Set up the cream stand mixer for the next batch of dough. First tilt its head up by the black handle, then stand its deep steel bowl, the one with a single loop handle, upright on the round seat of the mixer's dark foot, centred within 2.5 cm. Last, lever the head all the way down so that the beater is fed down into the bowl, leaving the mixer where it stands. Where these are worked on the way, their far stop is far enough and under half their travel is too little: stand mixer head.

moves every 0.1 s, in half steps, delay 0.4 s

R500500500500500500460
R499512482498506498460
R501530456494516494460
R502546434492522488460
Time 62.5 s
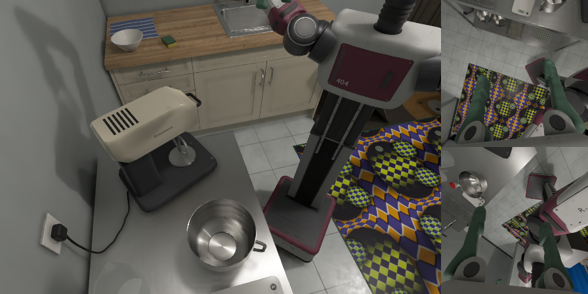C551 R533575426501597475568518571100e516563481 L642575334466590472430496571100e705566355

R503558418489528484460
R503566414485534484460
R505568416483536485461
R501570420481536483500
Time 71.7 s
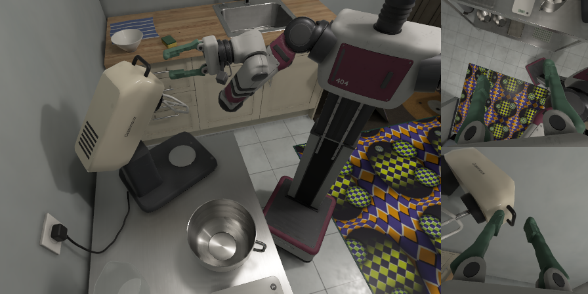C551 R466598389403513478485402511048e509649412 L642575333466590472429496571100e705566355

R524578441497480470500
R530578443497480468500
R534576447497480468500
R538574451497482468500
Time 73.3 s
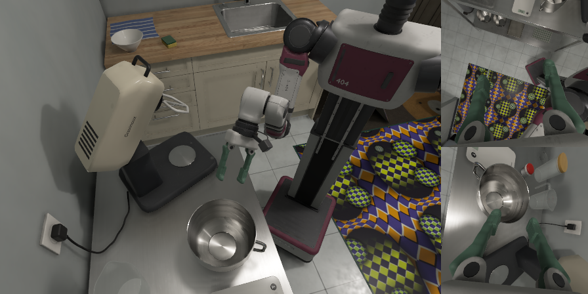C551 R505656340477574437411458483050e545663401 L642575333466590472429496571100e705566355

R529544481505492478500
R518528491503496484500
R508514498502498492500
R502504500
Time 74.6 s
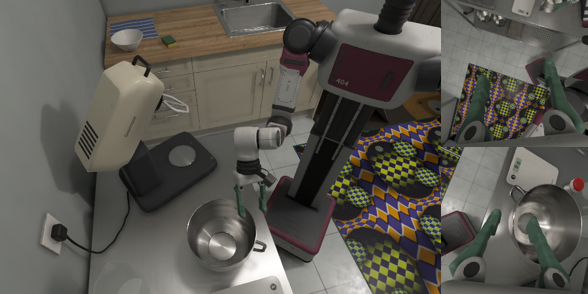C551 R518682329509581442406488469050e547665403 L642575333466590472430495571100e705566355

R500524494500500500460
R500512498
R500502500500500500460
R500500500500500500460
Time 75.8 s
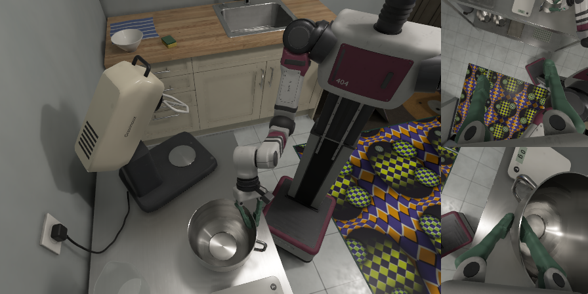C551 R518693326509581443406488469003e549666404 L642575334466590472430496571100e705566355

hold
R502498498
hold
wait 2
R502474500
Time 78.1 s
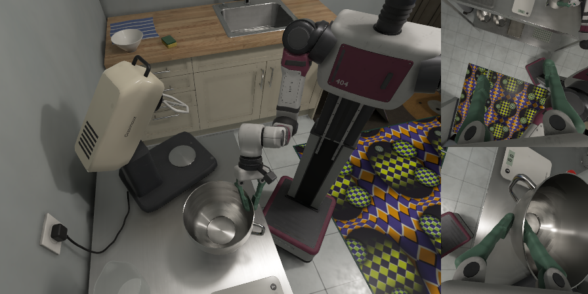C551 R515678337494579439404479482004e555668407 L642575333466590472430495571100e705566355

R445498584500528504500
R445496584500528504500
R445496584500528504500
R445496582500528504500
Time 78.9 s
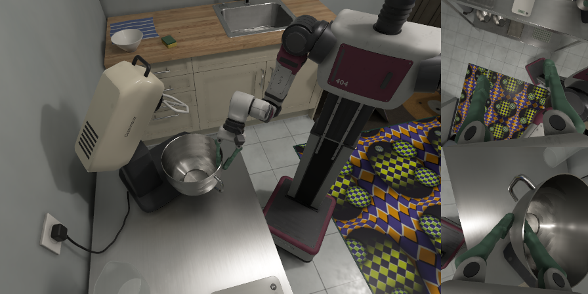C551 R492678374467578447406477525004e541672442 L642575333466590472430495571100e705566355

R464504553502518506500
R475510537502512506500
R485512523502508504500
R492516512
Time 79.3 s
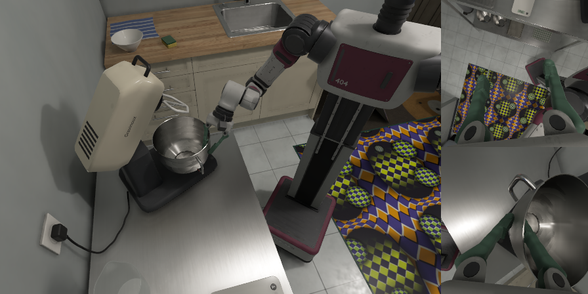C551 R480678391457578455413476543004e530664464 L642575334466590472430495571100e705566355

R498516506502502502538
R500510502
R500506502
hold
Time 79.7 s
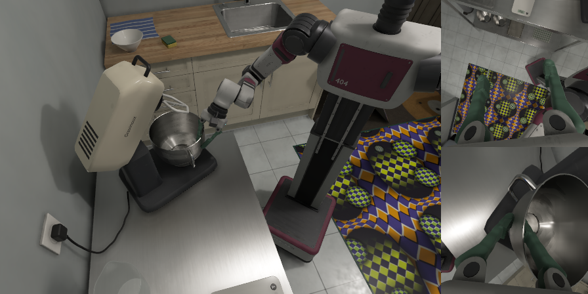C551 R476682396454578458416476548004e529661470 L642575334466590472430496571100e705566355

R500504502500500500500
hold
hold
hold
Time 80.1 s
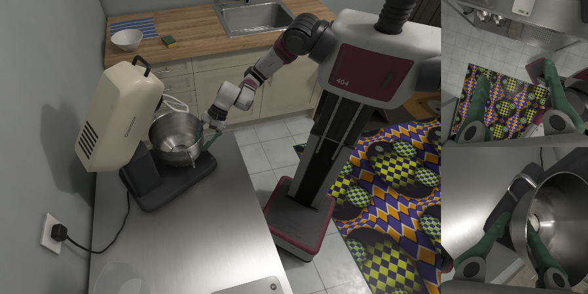C551 R476684397453578458416475549028e531662469 L642575334466590472430496571100e705566355

hold
hold
hold
R498500502
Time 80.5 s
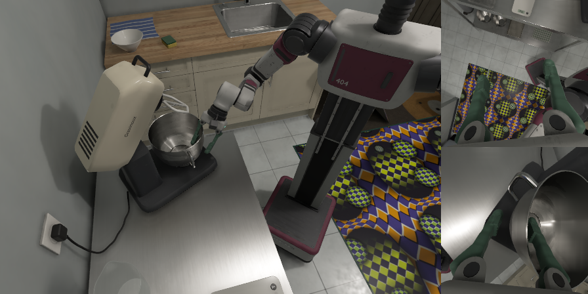C551 R476684397453578458416475549044e531662470 L642575333466590472430495571100e705566355

hold
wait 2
R506472506
R510444510500500500481
R510432508
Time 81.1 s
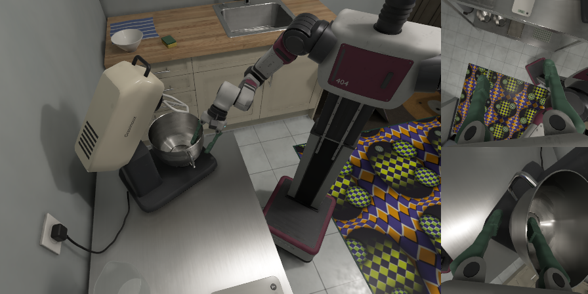C551 R476684397453578458416475549044e531661470 L642575334466590472430496571100e705566355

R510434500496498504500
R505452466490494512500
R500472434487490520500
R503476420491490528500
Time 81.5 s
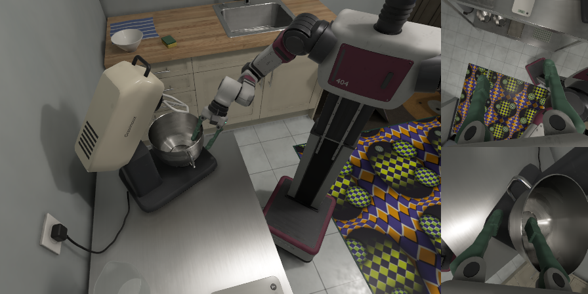C551 R478676398453578458416475549044e523654475 L642575333466590472430495571100e705566355

R508472424499494530500
R506460446509498530500
R499450472515502530500
R490444496517506529500
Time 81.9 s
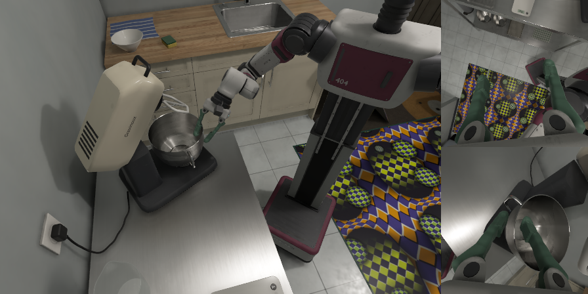C551 R478666387445567450418466546025e530665459 L642575334466590471429496571100e705566355

R480440513519508527500
R477436521519510527500
R477430523517510529500
R481424525517512529500
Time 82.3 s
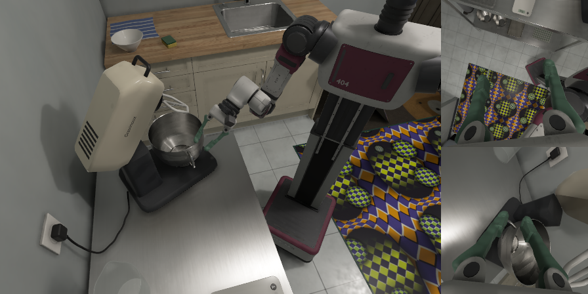C551 R479657379433558455426448542025e539672433 L643575333466590472429495571100e705566355

R483418527517514527500
R485414529517514527500
R487412530517514527500
R489410532517514527500
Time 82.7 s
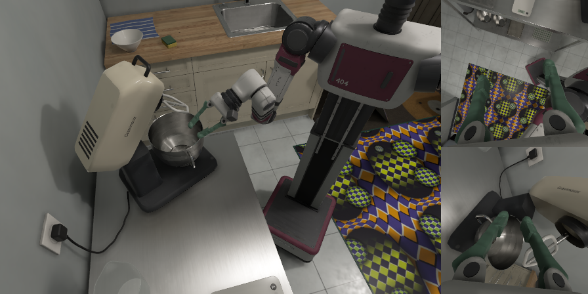C551 R474642384418548468443427538025e535668422 L642575334466590472430496571100e705566355

R489406532517512529500
R485408531519510527500
R477414529521508527500
R465426525523504525500
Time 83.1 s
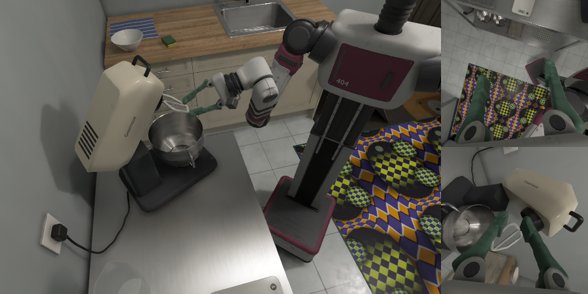C551 R471620391406530484466411531025e525661413 L642575333466590472430495571100e705566355

R455442523525498521500
R451462520527494515500
R452480516526492507500
R464494511522492503500
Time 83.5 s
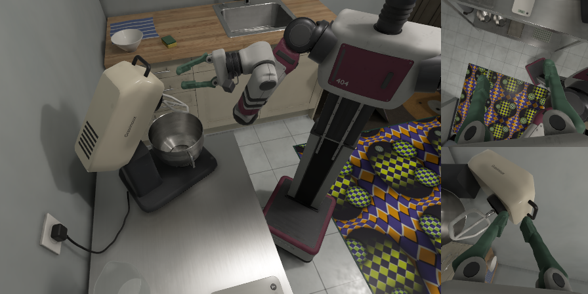C551 R467602396401514492484403520025e511651414 L642575333466590472430495571100e705566355

R478502507516494499500
R492502500
hold
hold
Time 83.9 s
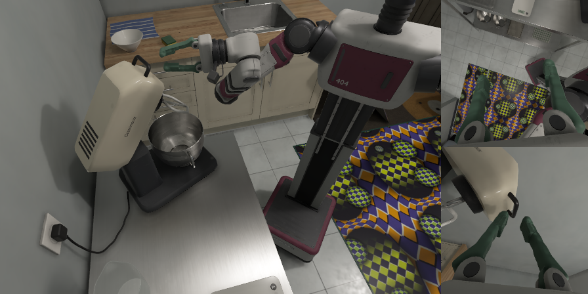C551 R457595401401507490493400499025e498642436 L642575334466590472430495571100e705566355

R500502498
R494502500
R478504501
R462504497
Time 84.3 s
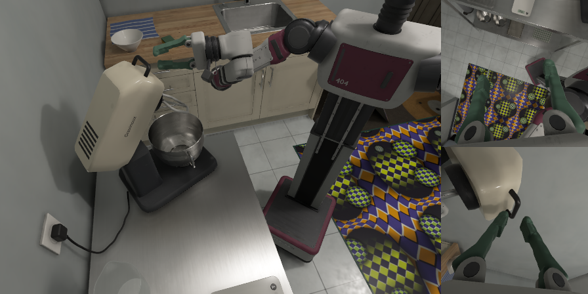C551 R455595401401508488493400494025e497640440 L642575334466590472430495571100e705566355

R458504495
R462504495500500500475
R470502495
R478502497
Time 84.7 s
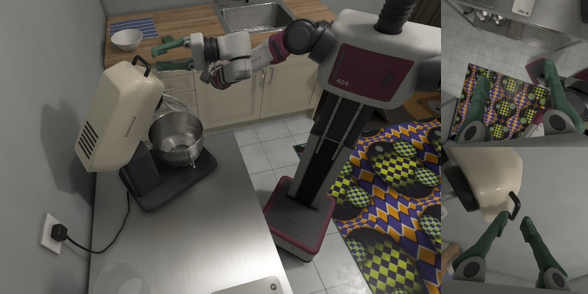C551 R452596400401508488493400494025e496638444 L642575333466590472430495571100e705566355

R490500498
hold
R498500500
hold
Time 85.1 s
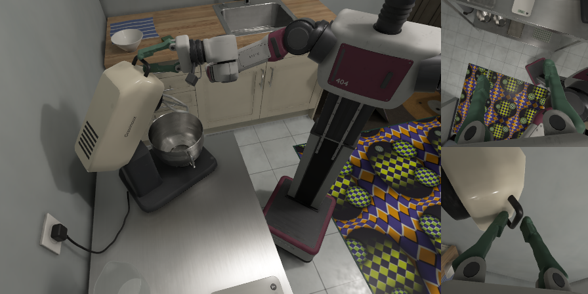C551 R444596400401508489493400494024e495635449 L642575334466590472430495571100e705566355

hold
hold
R517518515496500504500
R535536531492500508500
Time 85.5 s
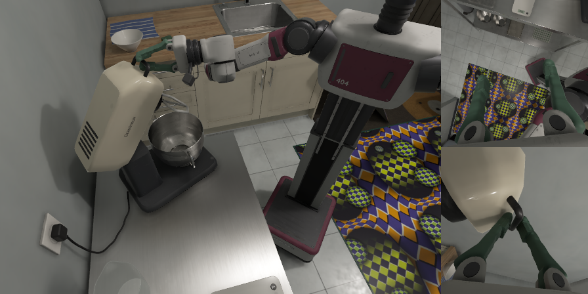C551 R443596400401508489493400494010e495634449 L642575333466590472430495571100e705566355

R547552540490500510500
R549560542490500510500
R547566540490500510500
R543568537490500510500
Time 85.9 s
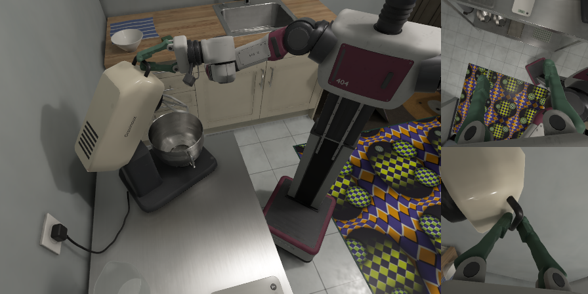C551 R447599403401503488498400497010e498637455 L642575333466590472430495571100e705566355

R539572533490500508500
R535576531490500508500
R531578529490502510500
R527580525490502510500
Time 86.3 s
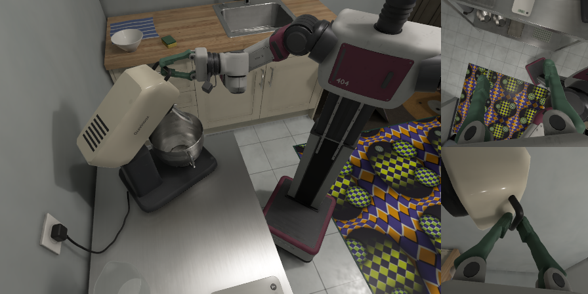C551 R457610411401492488507400505010e514652467 L642575334466590472430496571100e705566355

R523582521490500510500
R519582517490500508500
R510572514492500506500
R506558508494500506500
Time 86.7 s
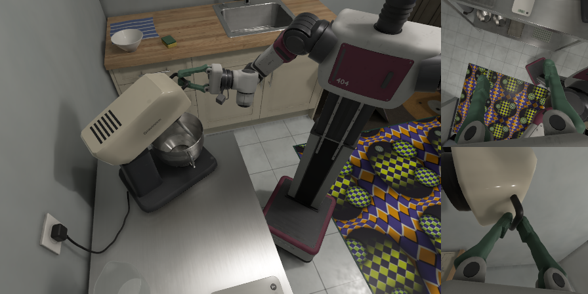C551 R465626418402482490517402513010e538662476 L643575334466590472429496571100e705566355

R502544504496500504500
R498532502496500502526
R496520500498500502500
R494512498498500502500
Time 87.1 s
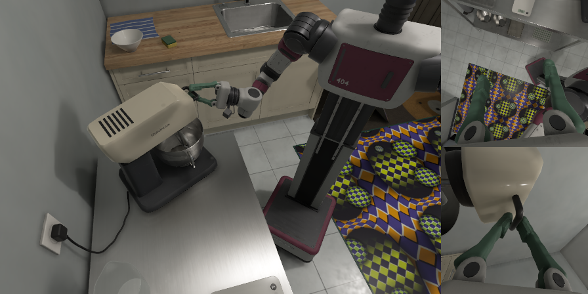C551 R470642421404473491525405520010e550662479 L643575334466590472429496571100e705566355

hold
hold
hold
hold
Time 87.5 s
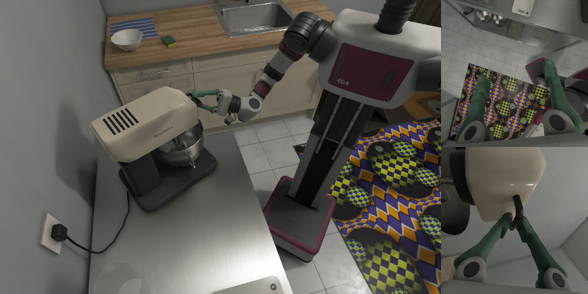C551 R471647422405469492528407522013e551663479 L643575334466589472429495571100e705566355

hold
R498500498
hold
hold
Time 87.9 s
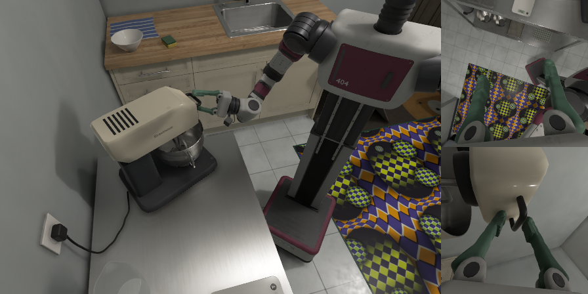C551 R471648422405470492528407523036e551663479 L642575334466590472430495571100e705566355

hold
R524508501
R550516504500500500504
R568522506
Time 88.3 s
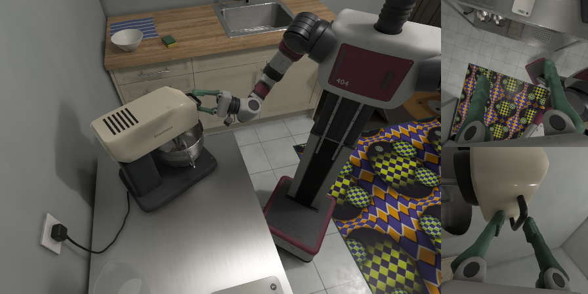C551 R471648422405470492528407523036e551663479 L642575334466590472430495571100e705566355

R578524507
R580522507
R572520508
R554518506
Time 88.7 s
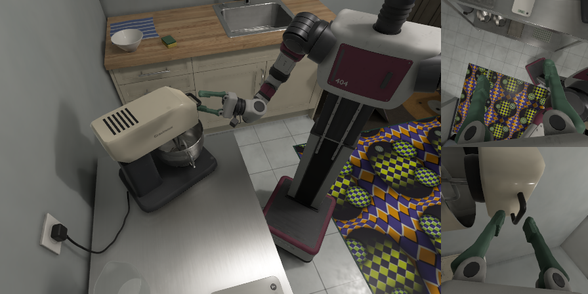C551 R480652423405470492528407523037e563664478 L642575333466590472429496571100e705566355

R534514503
R516508501
hold
hold
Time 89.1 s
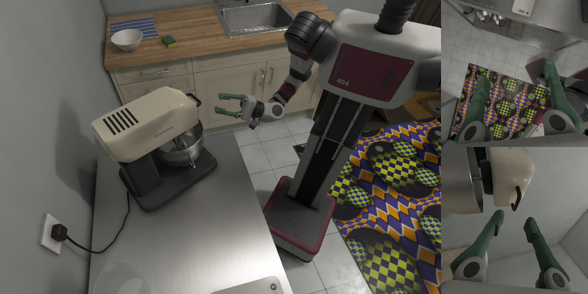C551 R496656424405470492528407523040e581661476 L643575334466590472429496571100e705566355

hold
hold
hold
hold
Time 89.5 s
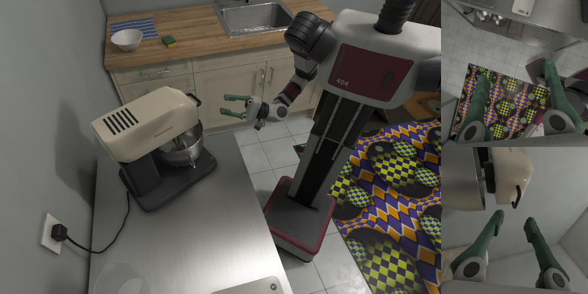C551 R498657424405470492528407523040e584661476 L642575334466590472430496571100e705566355

hold
hold
hold
hold
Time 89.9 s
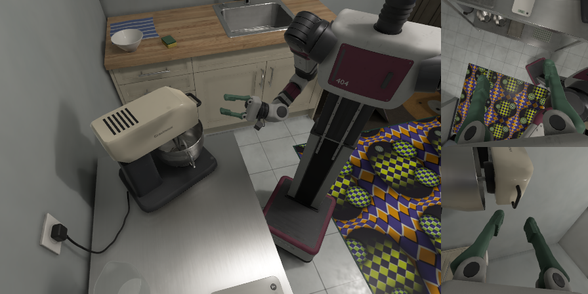C551 R498657425405470492528407523040e584661476 L642575334466590472430495571100e705566355

hold
hold
hold
hold
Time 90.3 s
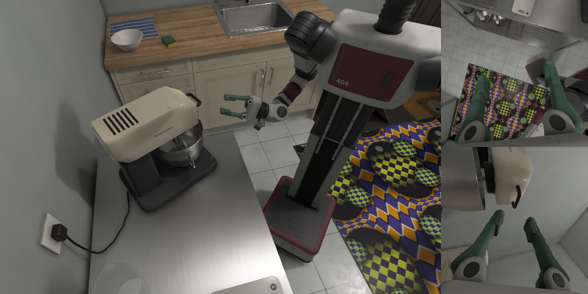C551 R498657425405470492528407523040e584661476 L642575334466590472430495571100e705566355

done
